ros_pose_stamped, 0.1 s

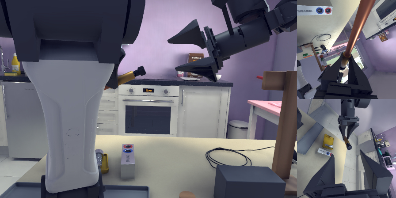R 285 137 306, 24 89 -39, 54 21 81, 75. L 328 293 229, 62 -61 -49, 76 32 56, 21. Camera -198 197 288, 98 0 -19, 1 -100 3
right_pose: {position: {x: 0.2847, y: 0.1370, z: 0.3065}, orientation: {x: -0.305, y: -0.776, z: -0.549, w: 0.060}}
right_gripper: {position: 0.0747}
left_pose: {position: {x: 0.3276, y: 0.2932, z: 0.2286}, orientation: {x: 0.583, y: 0.636, z: -0.020, w: 0.505}}
left_gripper: {position: 0.0213}

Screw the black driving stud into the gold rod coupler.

right_pose: {position: {x: 0.2832, y: 0.1358, z: 0.3049}, orientation: {x: -0.305, y: -0.778, z: -0.546, w: 0.062}}
left_pose: {position: {x: 0.3300, y: 0.2988, z: 0.2188}, orientation: {x: 0.542, y: 0.689, z: -0.054, w: 0.478}}
left_gripper: {position: 0.0110}
